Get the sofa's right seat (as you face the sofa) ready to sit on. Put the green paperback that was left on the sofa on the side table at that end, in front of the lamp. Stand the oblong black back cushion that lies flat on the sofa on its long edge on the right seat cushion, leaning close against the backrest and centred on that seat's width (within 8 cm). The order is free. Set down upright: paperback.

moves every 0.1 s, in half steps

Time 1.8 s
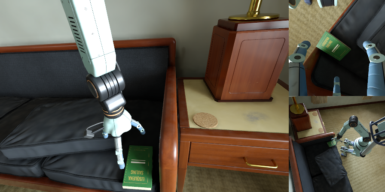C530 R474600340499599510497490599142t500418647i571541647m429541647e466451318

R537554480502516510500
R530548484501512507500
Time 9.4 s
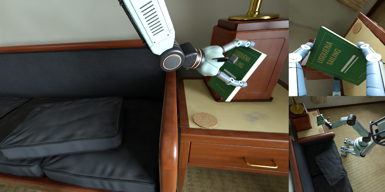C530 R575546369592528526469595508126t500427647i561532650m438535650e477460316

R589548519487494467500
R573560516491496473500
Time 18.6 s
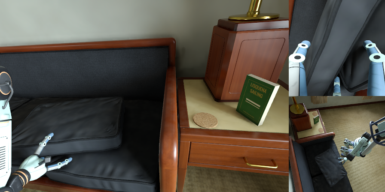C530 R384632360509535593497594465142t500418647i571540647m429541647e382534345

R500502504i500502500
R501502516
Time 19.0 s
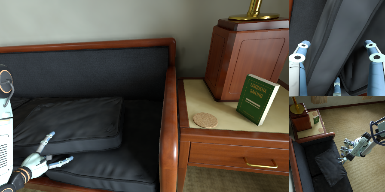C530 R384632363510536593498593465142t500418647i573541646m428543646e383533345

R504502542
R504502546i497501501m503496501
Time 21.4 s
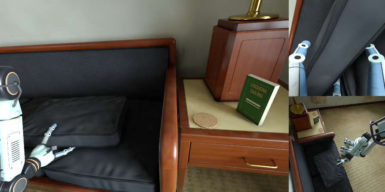C530 R382632377508524597503597475142t500418647i568541648m431540648e387535346

Rm502497501
Ri489503502m501497500
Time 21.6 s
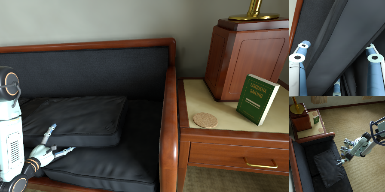C530 R381632377508524597504597476142t500418647i569541648m431539648e387535346

Rt500510500i489496500m507496499
R499500511t500512500i490494499m509495499
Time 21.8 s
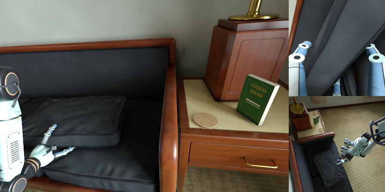C530 R381632377508524597503597476138t500424647i567539647m434538647e387535346

Rt500511499i491495499m509495499
R498498508t500509499i502501500m511494500
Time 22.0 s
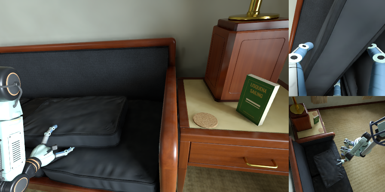C530 R381632378507523597503597476134t500426646i566538645m437538646e387535346

R497496505t500506502i488493504m511493503
Rt500517503i472484504m524484503
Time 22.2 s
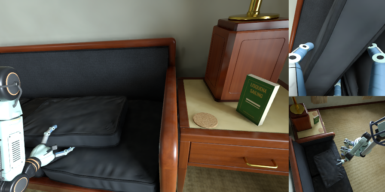C530 R381632378507523597502597476131t500427646i567539646m440537646e387535346

R500496504t500527503i458476501m535477500
Rt500529502i462477499m535477499
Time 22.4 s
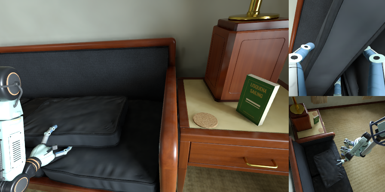C530 R381632378506523597501597477112t500429647i550533648m448534647e388535346

R500496504t500530501i469479497m533478497
R500496504t500531499i474480495m530478495
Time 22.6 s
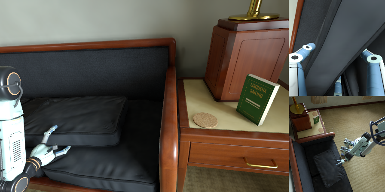C530 R381632378506523597501597477103t500431648i543530648m453532647e388535346

R501494503t500533498i475480494m529478494
Rt500535497i475480493m530477493
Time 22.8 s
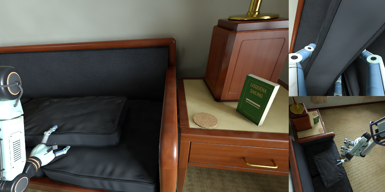C530 R381631378506523597501597477098t500434647i540530648m455532647e388535346

R501496503t500536496i474479491m532476491
R501496503t500537496i473478491m532475491
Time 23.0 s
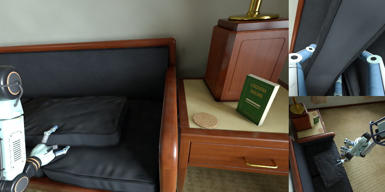C530 R381631378506522597501597477094t500436647i538529647m457532646e388535346

Rt500537495i474478491m532475490
R499496502t500537495i474478491m532475490
R499494502
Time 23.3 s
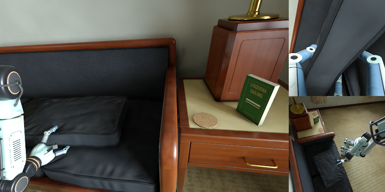C530 R381631378506522597501597477091t500438647i537529646m459531646e388534346

R500494500t500536495
R502490501m531474491
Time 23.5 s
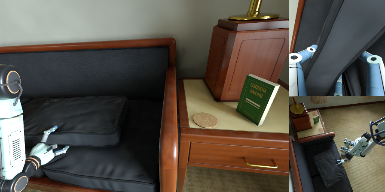C530 R381630378506523597501597477091t500439646i537529646m459532646e388534346

R501478503498502499500
R502462505495502502500i475477491
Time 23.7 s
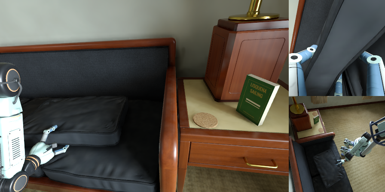C530 R381628378506524597501597476090t500439646i536530646m459532646e388532347

R500444509492502503500
R501426512490504502500t500535495m531474490
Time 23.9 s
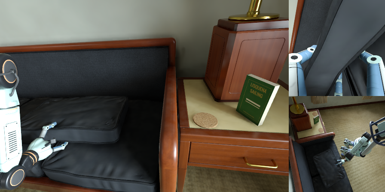C530 R381623379506527596500596473089t500440646i536529646m460532646e387524349

R503414512490504502500i475477491
R506406514490504502500
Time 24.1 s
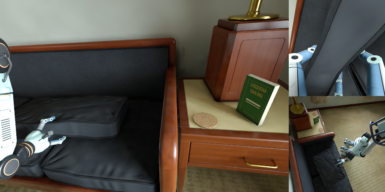C530 R381614381506532594498595468088t500442647i536529646m461532645e387512351

R510402516490506502500
R514402518490506502500
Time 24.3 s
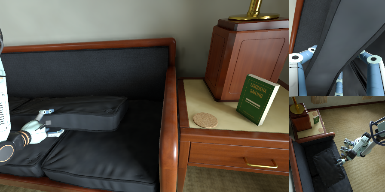C530 R382604382507538592497592462087t500442647i536530646m461532645e388497351

R515404519491504500500
R518406522491504500500
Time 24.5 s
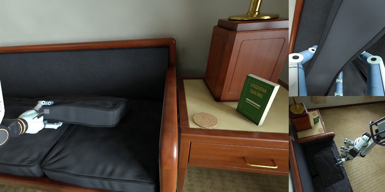C530 R384594384508544589496590456086t500443647i535531646m461532645e391482349

R520408523494502499500
R526408524494502499500t500532494
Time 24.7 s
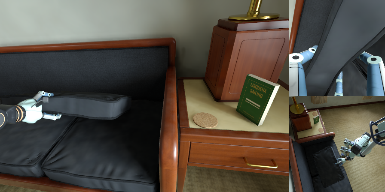C530 R386585387508549587495587451086t500443647i535531645m461532645e396469346

R536412527494504499500
R546418529494504499500
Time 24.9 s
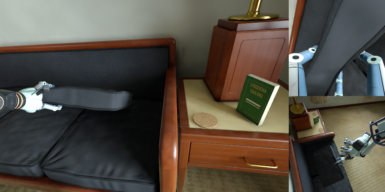C530 R390576389509554584494584446086t500443647i535531646m461532645e402456341

R555432534496504500500
R565442536496504500500
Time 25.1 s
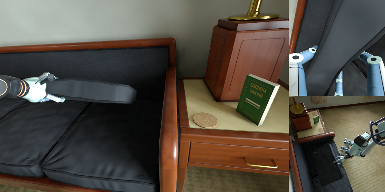C530 R395569393510558581492581442086t500444647i535531646m461532645e409447336

R574460536498506499500
R578474536501506498500
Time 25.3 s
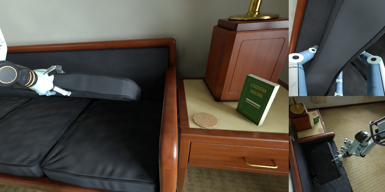C530 R403565397511561578490579440086t500444647i535531646m461532645e416442332

R576484535502506496500i476476491
R567490531502506496500
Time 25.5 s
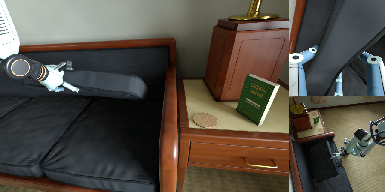C530 R412564401512563577489578438086t500444647i535531645m461532645e422441330

R560492527504504497500
R554494522505504498500
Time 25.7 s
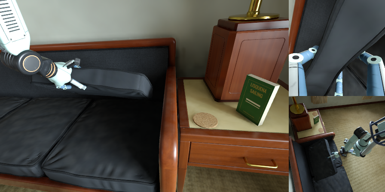C530 R418563404513564576488577437086t500444647i535531645m461532645e425441329

R547494518505504498500
R533494514
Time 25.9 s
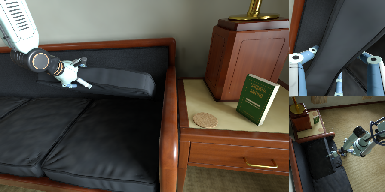C530 R424563406514565575487576437086t500444647i535531645m461532645e428441329

R517494506
R504494500506500496500
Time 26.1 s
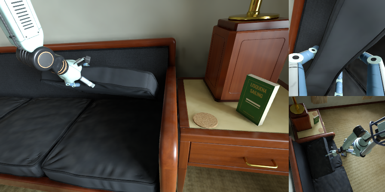C530 R426563407514565575487576437086t500444647i535530645m461532645e429441329

hold
R500496500509500495500
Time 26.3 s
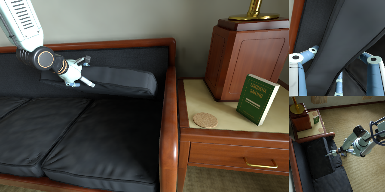C530 R426563407514565575487576436086t500444647i535530645m461532645e429441329

R500496500
R500496500509500495500
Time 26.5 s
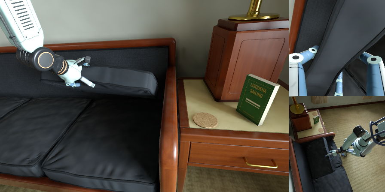C530 R426563407515564575487577437086t500444647i535530645m461532645e429442329

R499496497509500495500
hold
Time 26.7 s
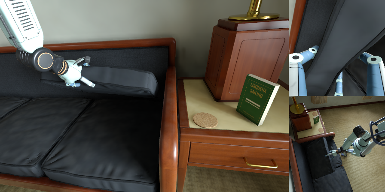C530 R426563407515564576488577438086t500444647i535530645m461532645e429442329

hold
R500494500
hold
R500494500
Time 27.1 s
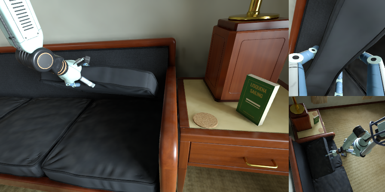C530 R426563407515563576488577438086t500444647i535530645m461532645e429442329

R500494500
R500494500508500497500
R500494500
hold
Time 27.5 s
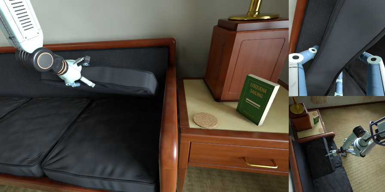C530 R426563408515563576488578438086t500444647i535530645m461532645e429442329

hold
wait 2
R514504516498498495500
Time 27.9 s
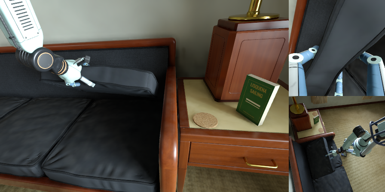C530 R426563408515563576488578438086t500444647i535530645m461532645e429442329

R530516535486498493500
R539528548479498492500
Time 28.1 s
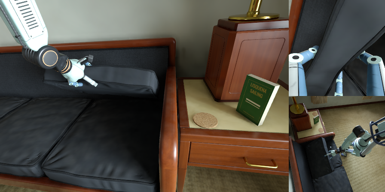C530 R429565411515568572489573433085t500444647i535530645m461532645e430443330

R537534552480498495500
R525532553488498497500
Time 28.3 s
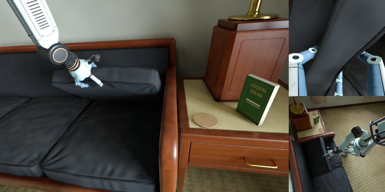C530 R433569417515575565491566426085t500444647i535530645m461532645e432446333

R517524555495500497500
R513496560499502497500
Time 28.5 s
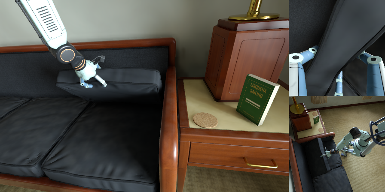C530 R435573423514578561491563423085t500444647i535530645m461532645e432451336

R513466560503502499500
R509456558
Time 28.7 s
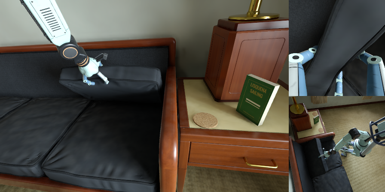C530 R436571429514579560490562422085t500444647i535530645m462532645e432452337

R509460558507502499500
R506468552
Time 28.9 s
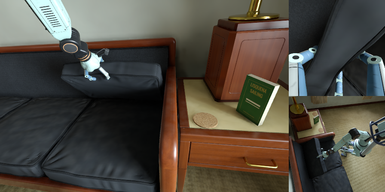C530 R437568435514578560489562422085t500444647i534530645m462532645e432453338

R508472546508502497500
R506480534t500532494
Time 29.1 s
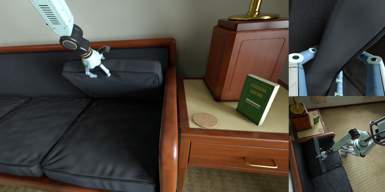C530 R438565438514578561488562422085t500444647i534530645m462532645e432454338

hold
hold
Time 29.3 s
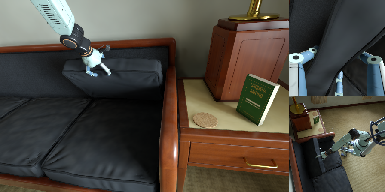C530 R438565439514578561488562423084t500444647i534530645m463532644e432454338

hold
R504496511501502498500
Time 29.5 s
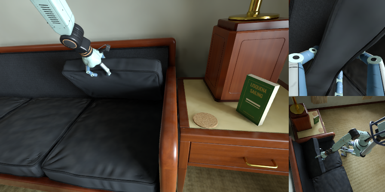C530 R438565439514578561488562423084t500444647i534530645m463532644e432454338

R504498506496502498500
R503500504493502501500
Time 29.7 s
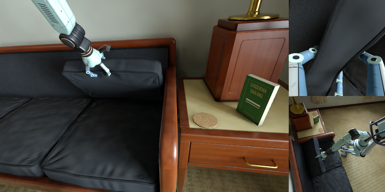C530 R438565438514581557488559420084t500444647i534530645m463532644e432454339

R503500499490502502500
R504502497488500501500
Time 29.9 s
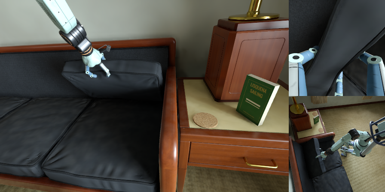C530 R438566437513584553486554417084t500444647i534530645m463531645e432455339

R504504493487500500500
R503502490489500499500
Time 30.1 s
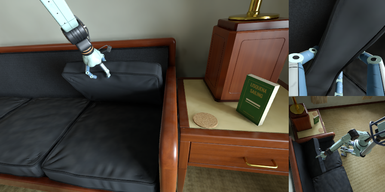C530 R438568436512587547485548414084t500444647i535530645m463531645e432456340

R501498489493500501500i476476491
R501498494496502500500
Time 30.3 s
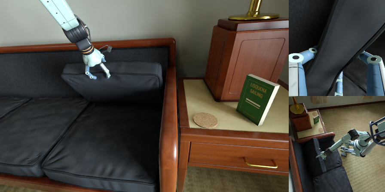C530 R438568435511589544485545412084t500444647i535529646m463531645e432456340

hold
hold
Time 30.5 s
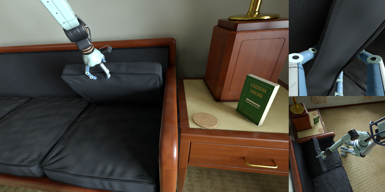C530 R438568435512590542485544411084t500444647i536528646m464532645e432457340

hold
Rt500504500i502494500m500489501
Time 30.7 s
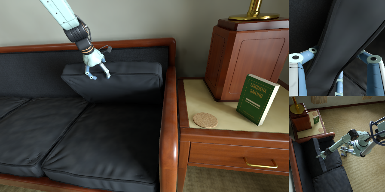C530 R438568435512590542485544411084t500444647i536528646m464532645e432456340

Rt500494501i511499501m489496502
Rt500485498
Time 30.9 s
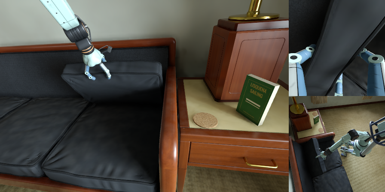C530 R438568435511590542485544411100t500434647i543530647m456534646e432456340

Rt500483496
Rt500484496
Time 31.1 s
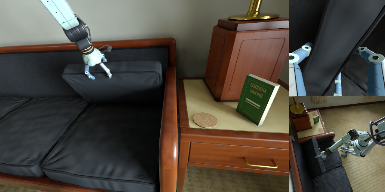C530 R438567435512589543485545412108t500423644i546527647m453531647e432456340

hold
R501506498495500502500t500492498m501497500
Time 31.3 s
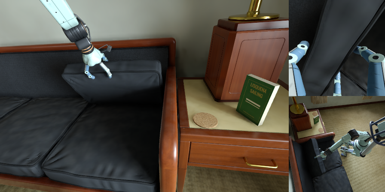C530 R438567435512589543485544412113t500416643i547527647m452530647e432456340

Rt500492498
Rt500493498
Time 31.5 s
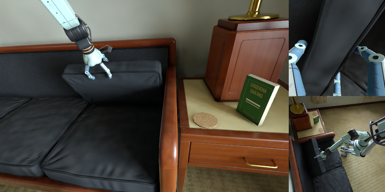C530 R438568435511590541485542411117t500411641i547527647m452529647e432457340

Rt500493497
Rt500493497
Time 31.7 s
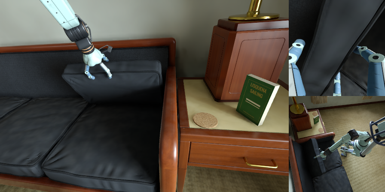C530 R438568435511590541485543411119t500407640i547527647m452529647e432457340

Rt500494497
Rt500495498
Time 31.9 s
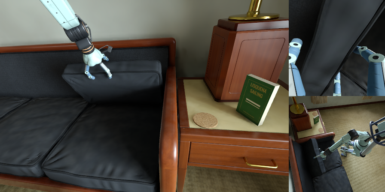C530 R438568435511590541485543411122t500403638i547527647m452529647e432457340

Rt500495498
Rt500495498
R500502500t500495497
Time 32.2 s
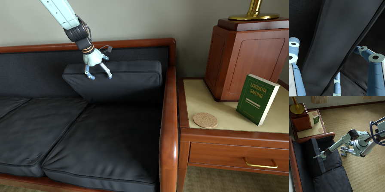C530 R438568435511590541485543411125t500398636i547527647m452529647e432457340

Rt500493495
Rt500493494
